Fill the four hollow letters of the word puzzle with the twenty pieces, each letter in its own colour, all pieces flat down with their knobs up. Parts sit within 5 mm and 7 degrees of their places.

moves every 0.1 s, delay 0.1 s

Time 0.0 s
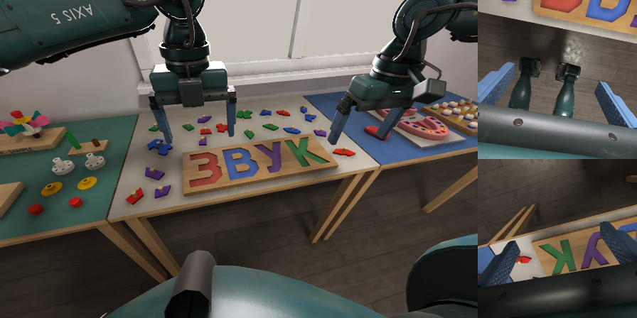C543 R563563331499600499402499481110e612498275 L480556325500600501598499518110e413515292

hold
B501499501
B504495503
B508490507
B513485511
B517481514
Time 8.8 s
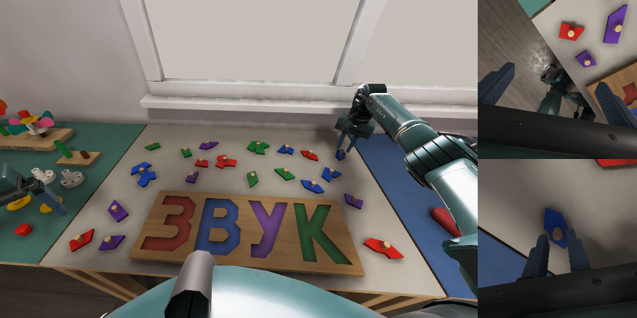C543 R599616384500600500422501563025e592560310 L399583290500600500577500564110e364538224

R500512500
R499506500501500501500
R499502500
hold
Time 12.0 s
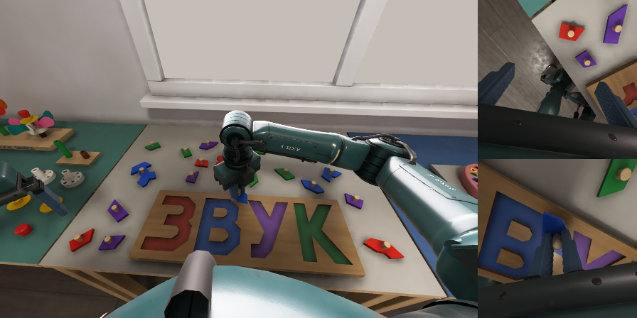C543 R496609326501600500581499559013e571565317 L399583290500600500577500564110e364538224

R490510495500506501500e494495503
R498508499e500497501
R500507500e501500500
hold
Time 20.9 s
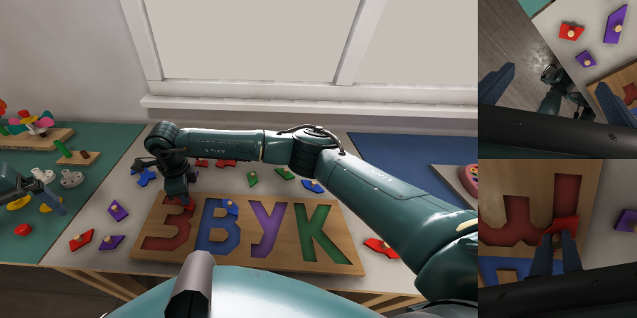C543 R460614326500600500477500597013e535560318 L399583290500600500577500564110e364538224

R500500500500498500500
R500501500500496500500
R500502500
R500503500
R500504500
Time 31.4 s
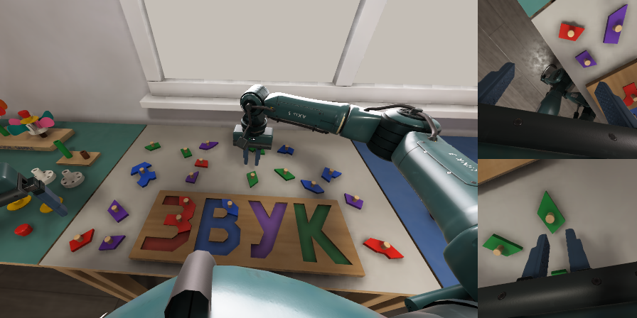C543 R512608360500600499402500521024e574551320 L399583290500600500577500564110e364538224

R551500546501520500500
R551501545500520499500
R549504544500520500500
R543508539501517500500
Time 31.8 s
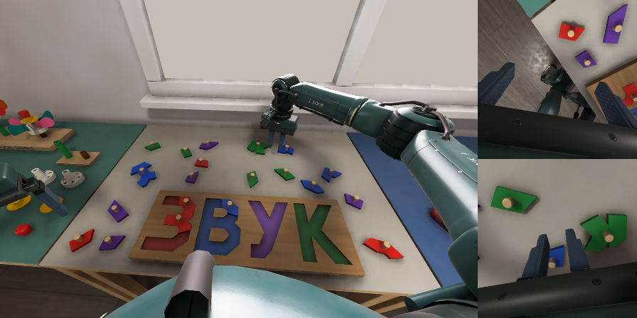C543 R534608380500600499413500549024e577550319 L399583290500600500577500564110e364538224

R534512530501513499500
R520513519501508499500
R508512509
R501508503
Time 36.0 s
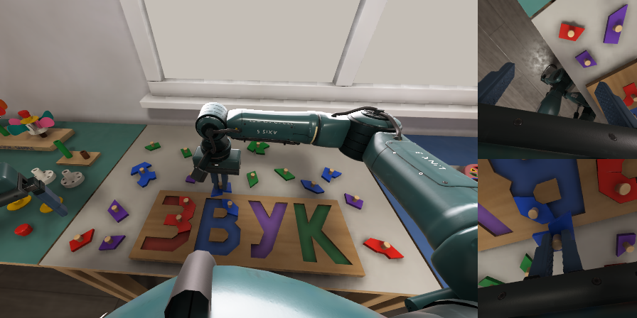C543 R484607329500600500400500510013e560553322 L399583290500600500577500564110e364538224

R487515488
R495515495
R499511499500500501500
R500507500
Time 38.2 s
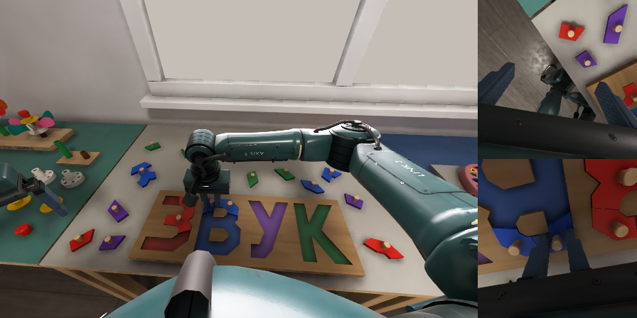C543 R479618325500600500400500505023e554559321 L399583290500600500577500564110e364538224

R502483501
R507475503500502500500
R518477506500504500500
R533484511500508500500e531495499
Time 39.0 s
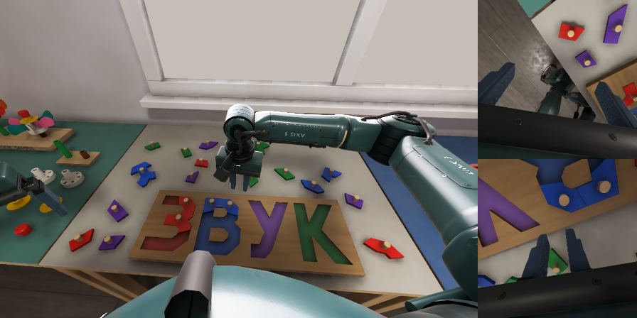C543 R502607333499600500403499526024e573554319 L399583290500600500577500564110e364538224

R560500519499515500500
R560500520500516499500
R560501520500516499500
R559500520500515500500
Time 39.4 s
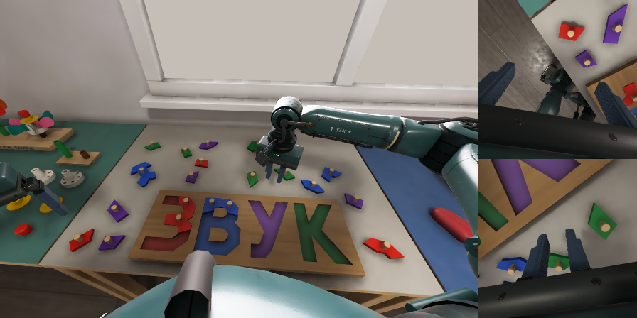C543 R528607341500600500412500548024e594552311 L399583290500600500577500564110e364538224

R560500520500515500500
R561500520500516499500
R561500520500516499500
R560500520500515500500
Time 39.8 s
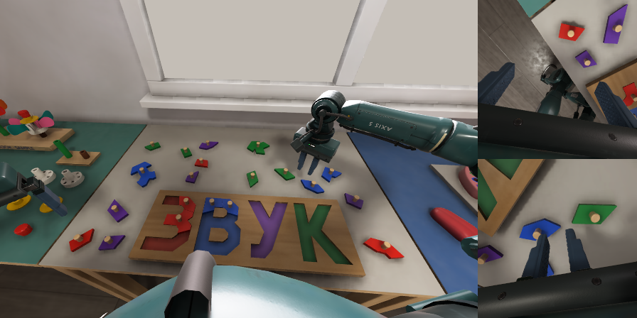C543 R554607350500600500425500567024e608550300 L399583290500600500577500564110e364538224

R560500520500515500500
R558502520500515500500
R558504520500515499500
R551508517500514499500
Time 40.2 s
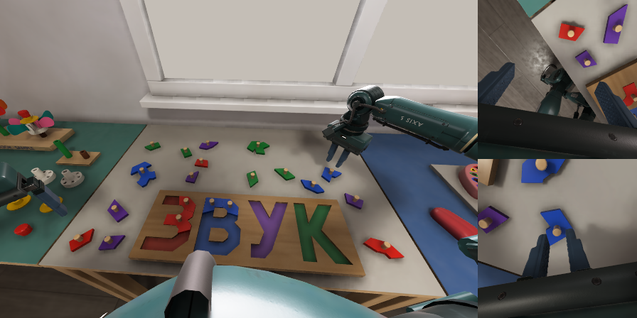C543 R580608359499600499443500582024e615549293 L399583290500600500577500564110e364538224

R539512512501510500500
R524513508501506500500
R511511504500503499500
R503508501
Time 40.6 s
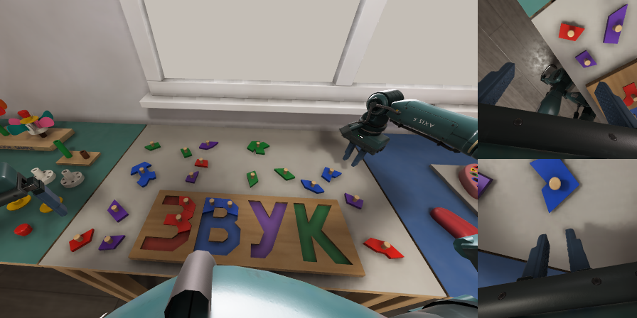C543 R595613363499600500454500589024e616549291 L399583290500600500577500564110e364538224

hold
hold
hold
R495500499500501500500
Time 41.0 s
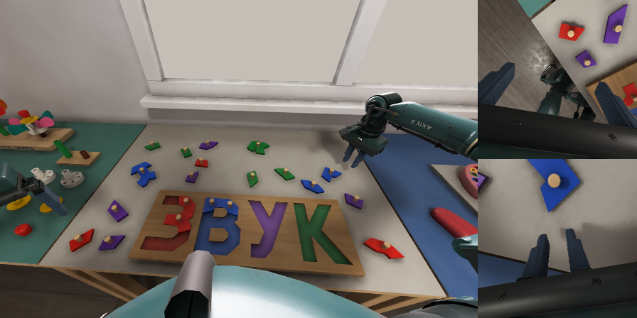C543 R595614363500600500454500589024e615550292 L399583290500600500577500564110e364538224

R489500497500503500500
R482500495500506500500e500497500
R477500493500507500500
R475499492500508500500
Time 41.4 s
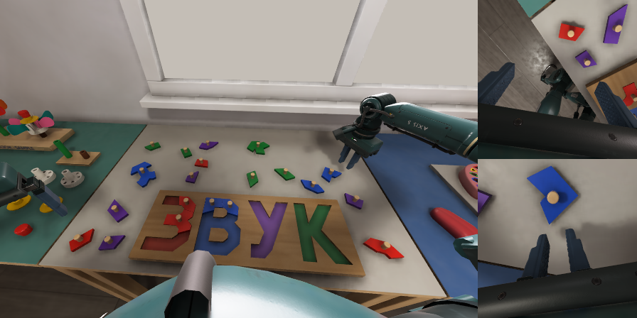C543 R589614362500600500460500592024e615550292 L399583290500600500577500564110e364538224

R476500492500508500500
R480500494500506500500
R487500496500504500500
R493500497
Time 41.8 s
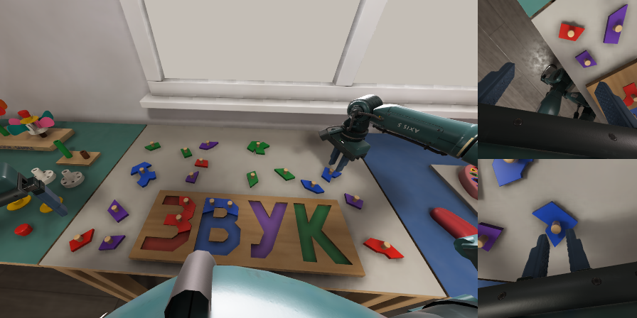C543 R580614359501600500469500595024e615550293 L399583290500600500577500564110e364538224

hold
hold
hold
R500505500
R500510500
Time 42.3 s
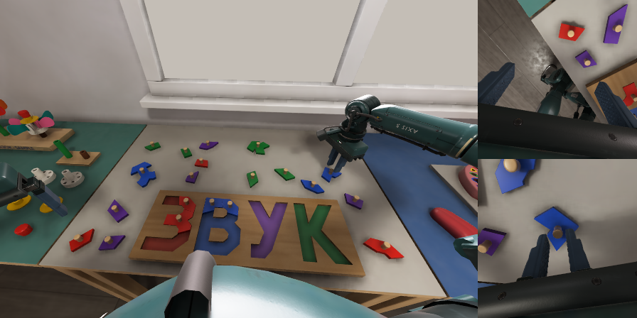C543 R579614358500600500470500595024e614550293 L399583290500600500577500564110e364538224

R500515500
R500516500
R500513500
R500508501
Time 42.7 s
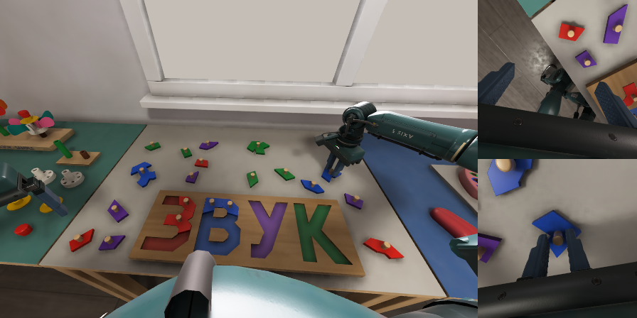C543 R579620358500600500470501596024e614552293 L399583290500600500577500564110e364538224

hold
R500502500
hold
hold
R500502500500500500476
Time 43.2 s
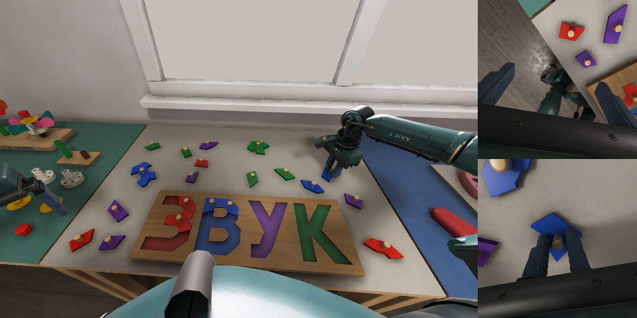C543 R579621358500600500470500595024e614552293 L399583290500600500577500564110e364538224

hold
hold
hold
hold
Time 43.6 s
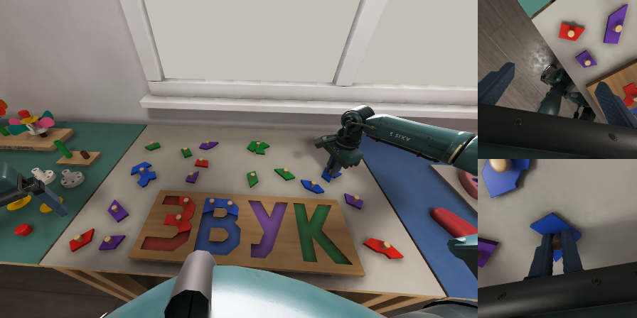C543 R579621358500600500470500595013e614552293 L399583290500600500577500564110e364538224

hold
R500493500
R499478499
R493467496500496500500
R482469489500489500500
R468476480500481500500
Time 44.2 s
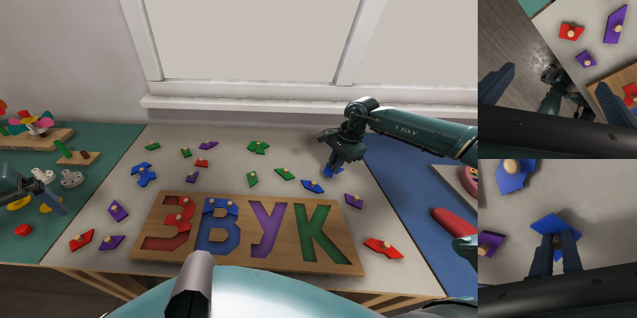C543 R578613357500600500468500595013e615550293 L399583290500600500577500564110e364538224

R454483472500473500500
R445490467499468500500
R441496464499466500500e487501515
R440500464499466500500e482501520
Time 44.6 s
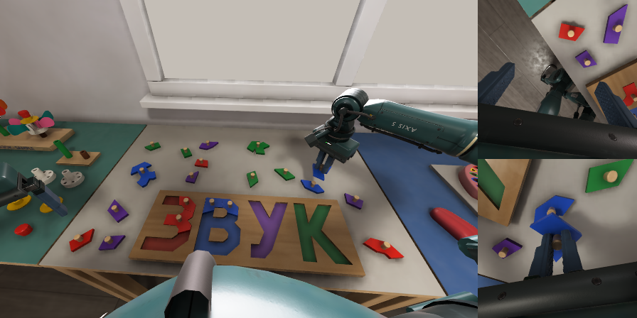C543 R559605346500600500436500577013e613549294 L399583290500600500577500564110e364538224

R439500464500465500500
R441500464500465500500
R441500464499465500500
R441501464499466500500
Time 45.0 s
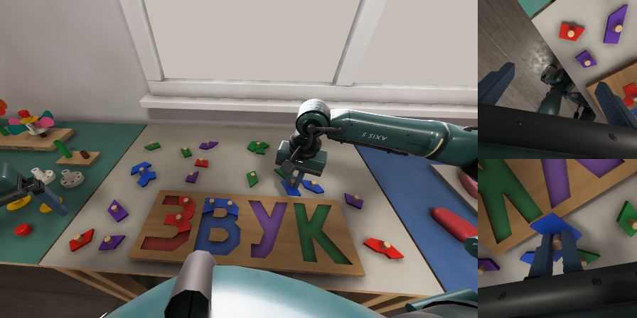C543 R534605330501600501406500534013e604550304 L399583290500600500577500564110e364538224

R440500464500466500500
R441500464500466500500
R440500464500465500500
R440502464499465500500
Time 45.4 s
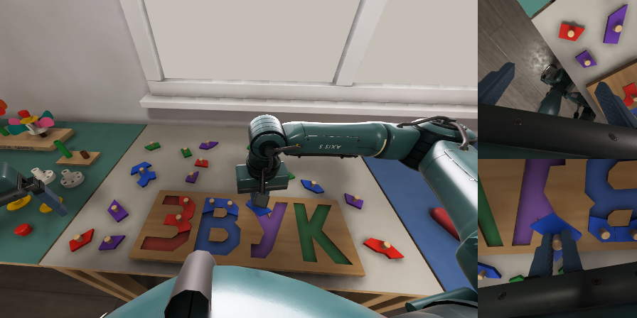C543 R508605315501600501401501483013e583554316 L399583290500600500577500564110e364538224

R443504465499467500500
R450507469500471501500
R462511477500478501500
R476514486500486501500
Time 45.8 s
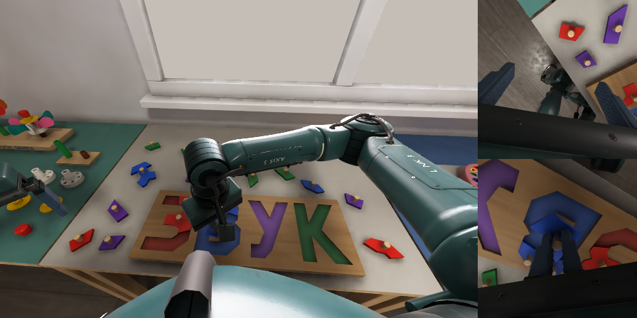C543 R484607300501600501422501438013e555555321 L399583290500600500577500564110e364538224

R489515493500493500500
R497513498
R499509500
R500505501
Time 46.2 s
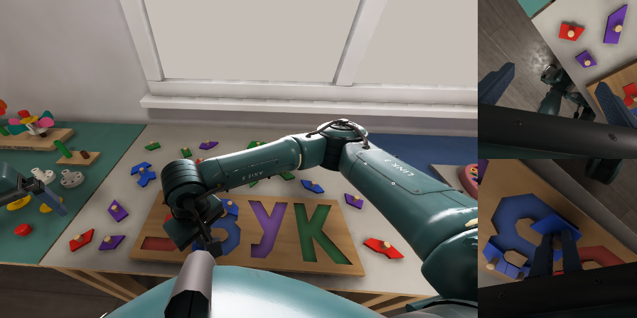C543 R477613296501600501431501428013e548558321 L399583290500600500577500564110e364538224

hold
hold
hold
R501502500
R501504500
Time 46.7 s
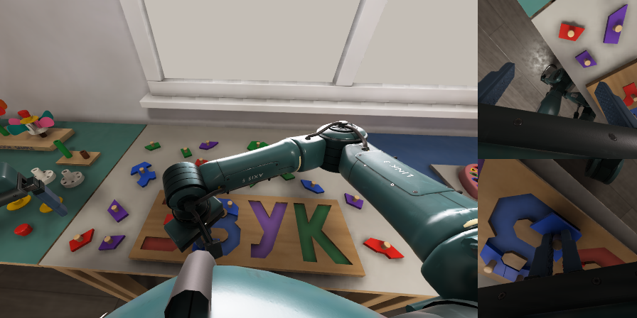C543 R477614296500600501431501428013e548559320 L399583290500600500577500564110e364538224

R501505500
R500505500
R500507500
R500508500
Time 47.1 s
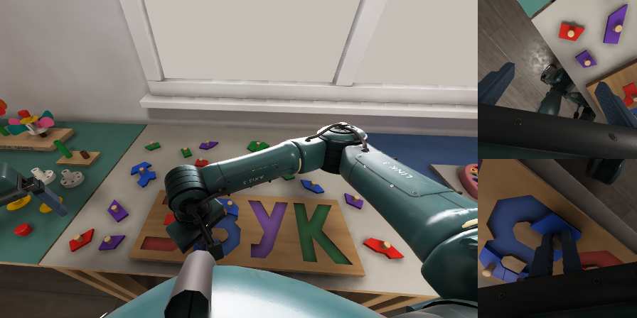C543 R478616296500600501431501428013e548560320 L399583290500600500577500564110e364538224

hold
hold
R500502500
R500503501
hold
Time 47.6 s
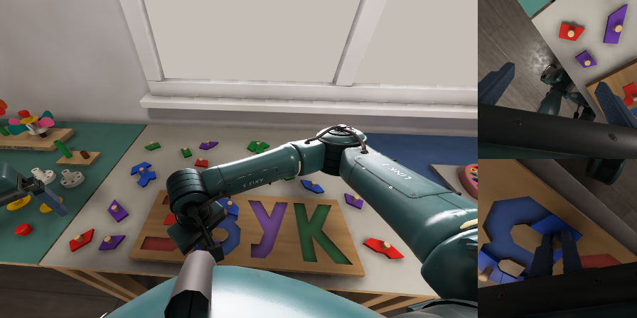C543 R477618296500600500431500428013e549561320 L399583290500600500577500564110e364538224

hold
R500500500500500500500
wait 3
R500500500500500500511
hold
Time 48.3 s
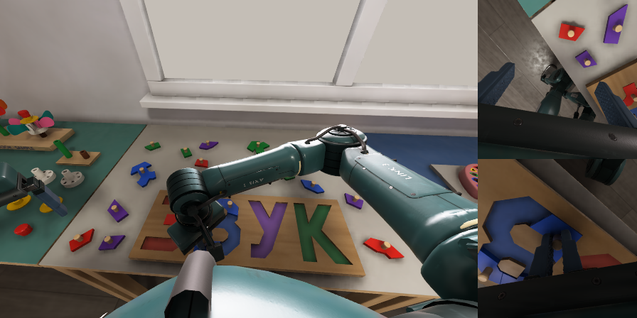C543 R477618296500600500431500428013e549561320 L399583290500600500577500564110e364538224

hold
hold
R500496501
R501486501501501500500
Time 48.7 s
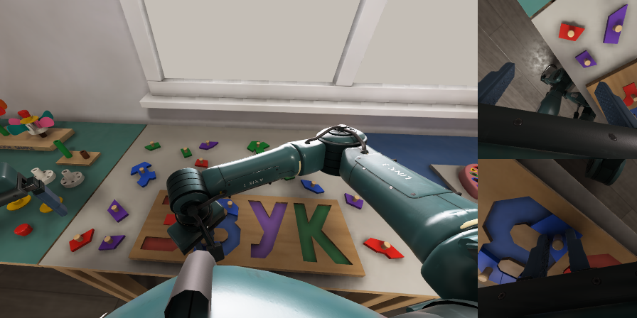C543 R477618296500600500431500428024e549561320 L399583290500600500577500564110e364538224

R506478502501502500500
R517478505500505500500
R531483510500509500500
R547490515500513500500
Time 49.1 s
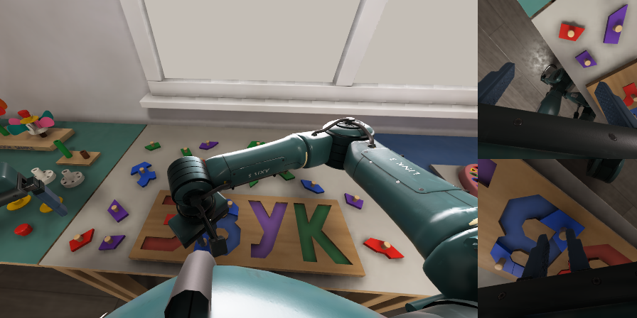C543 R481610297500600501428501431024e552557321 L399583290500600500577500564110e364538224

R558495518499516500500
R564498519499517500500
R565500519500517500500
R564501520500517499500
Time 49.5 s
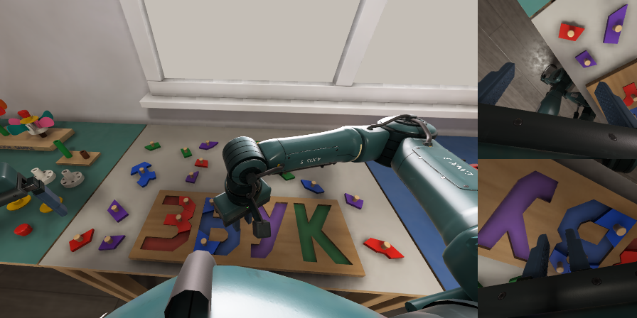C543 R504607305500600500414500448024e578554318 L399583290500600500577500564110e364538224

R565501520500518499500
R564500520500518500500
R565500520500518500500
R565500520500517499500
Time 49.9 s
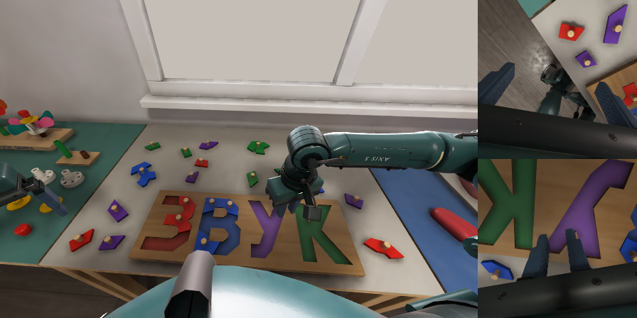C543 R532607313500600500404500472024e606551302 L399583290500600500577500564110e364538224

R565500520499517499500
R564500520500518500500
R563501519500518500500
R563504519500517500500
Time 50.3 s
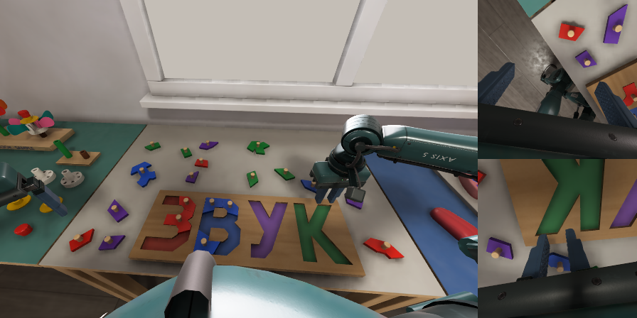C543 R560607322500600500400500498024e623546281 L399583290500600500577500564110e364538224

R557508518500515500500
R545511514500512499500
R529513509500508499500
R514512504
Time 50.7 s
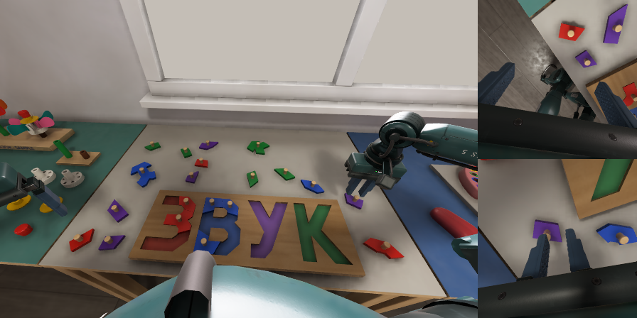C543 R584610329500600500402500521024e628543270 L399583290500600500577500564110e364538224

R504508501
R500504500
R499501501500501500500
hold
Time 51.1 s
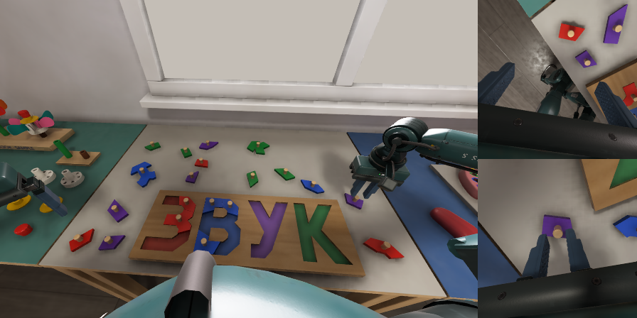C543 R588614330500600500403500524024e628543269 L399583290500600500577500564110e364538224

R500500500
hold
hold
R500500499
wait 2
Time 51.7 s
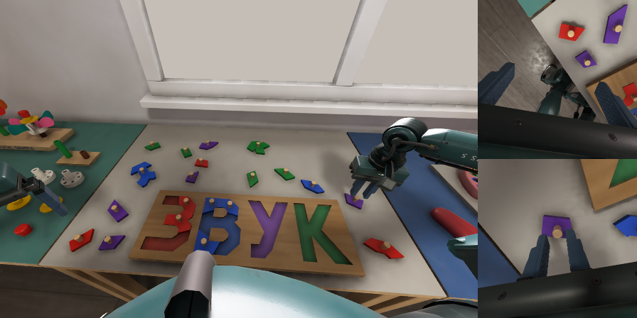C543 R587614330500600500403500525024e628543269 L399583290500600500577500564110e364538224

hold
R499504500
R499508499
R500513499
R500515500
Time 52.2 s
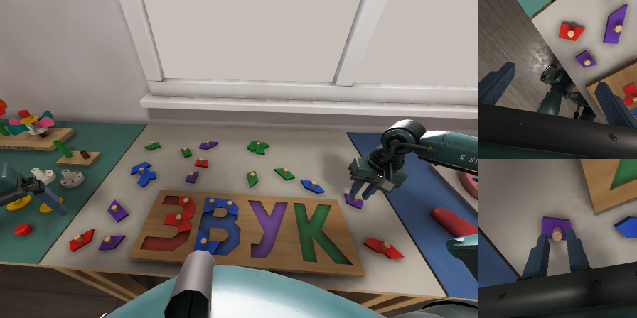C543 R587616330500600500403500525024e628543269 L399583290500600500577500564110e364538224

R500511500
R500506500
R500503500
hold
